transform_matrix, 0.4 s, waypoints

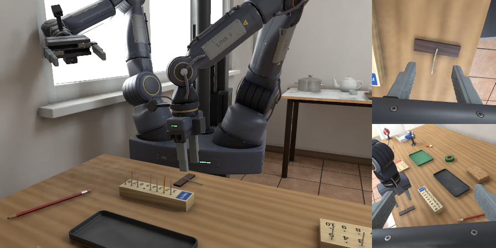R 357 -231 1108, 56 77 -32, 79 -61 -9, 110. L 360 62 855, 0 8 -100, -99 16 1, 50. Camera 1014 258 1124, -93 -29 -24, -30 96 -1
right matrix: 0.266 0.785 0.559 0.357 0.197 -0.612 0.766 -0.231 0.944 -0.094 -0.317 1.108; gripper: 0.110
left matrix: -0.161 -0.987 0.000 0.360 -0.984 0.161 0.079 0.062 -0.078 0.012 -0.997 0.855; gripper: 0.050

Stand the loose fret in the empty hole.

right matrix: 0.265 0.786 0.559 0.357 0.197 -0.612 0.766 -0.231 0.944 -0.093 -0.317 1.108
left matrix: -0.239 -0.970 0.032 0.361 -0.962 0.241 0.129 0.064 -0.133 0.000 -0.991 0.847
